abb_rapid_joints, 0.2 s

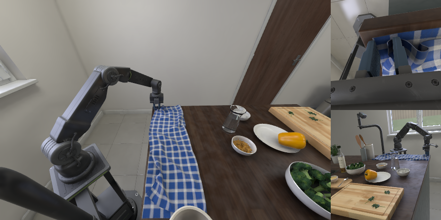R joints -13 48 72 2 61 146, 539 79 15, -2 2 -100, 72 -69 -3, 24. Camera 83 -440 492, 59 55 -59, 69 -73 0
MoveAbsJ [-13.0,47.7,72.3,1.8,61.2,146.0], vmax, fine, tool0;
g_MoveTo 24.0;

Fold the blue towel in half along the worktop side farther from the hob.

MoveAbsJ [-13.5,46.9,73.8,1.9,60.4,146.5], vmax, fine, tool0;
g_MoveTo 36.0;
